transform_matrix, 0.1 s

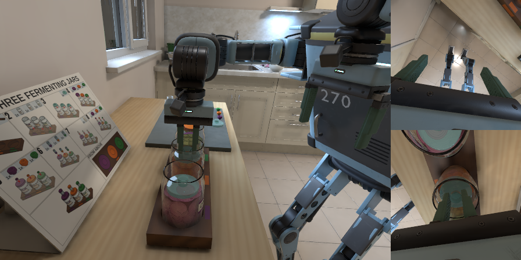R 553 -87 130, 1 1 -100, 92 -40 0, 23. L 336 107 244, 0 0 -100, 0 -100 0, 110. Base. Camera 725 355 396, -36 -84 -41, -93 37 5
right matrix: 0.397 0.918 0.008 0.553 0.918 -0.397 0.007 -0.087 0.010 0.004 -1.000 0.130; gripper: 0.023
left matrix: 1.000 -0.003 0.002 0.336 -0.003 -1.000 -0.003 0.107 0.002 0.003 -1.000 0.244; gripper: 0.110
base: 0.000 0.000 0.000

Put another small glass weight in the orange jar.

right matrix: 0.397 0.918 0.010 0.553 0.918 -0.397 0.008 -0.087 0.012 0.005 -1.000 0.122; gripper: 0.000
left matrix: 1.000 -0.003 0.003 0.336 -0.003 -1.000 -0.003 0.107 0.003 0.003 -1.000 0.244
